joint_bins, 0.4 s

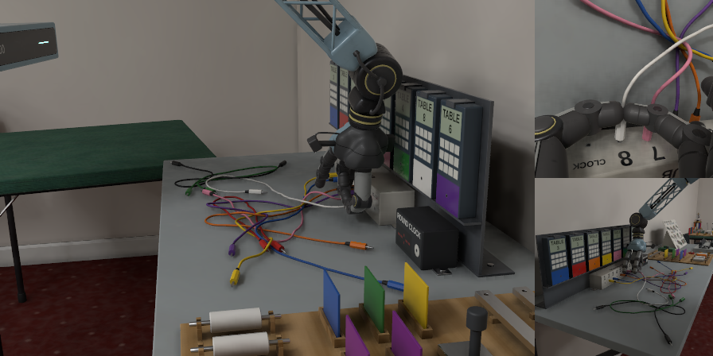R joints 27 74 35 75 -29 50 -94, 806 -15 27, -14 25 -96, -22 94 28, 0, tips 0 -12 159, 30 95 176, 0 8 161, -30 94 176. Torso joints 628. Base. Camera 705 -1193 411, -5 96 -27, 100 4 -3

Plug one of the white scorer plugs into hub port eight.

127 129 129 123 128 131 125 1 128 128 128 128 128 128 128 128 128 128 128 128 128 128 128 128
